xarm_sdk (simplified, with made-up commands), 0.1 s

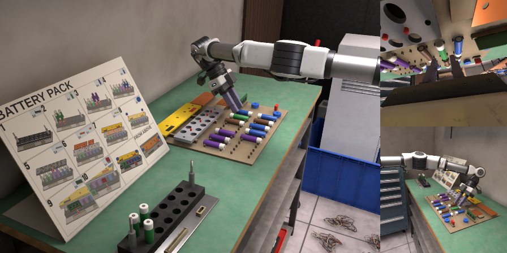R 775 -196 54, -57 5 -82, -10 -100 1, 31. Base. Camera 503 918 557, 33 -83 -45, -93 -37 0
arm.set_servo_cartesian([774.5, -196.4, 53.8, 179.4, 35.2, -6.1])
arm.set_gripper_position(239)
base.move(0.0, 0.0, 0.0)

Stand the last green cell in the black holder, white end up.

arm.set_servo_cartesian([775.0, -196.2, 51.4, 179.4, 35.0, -6.0])
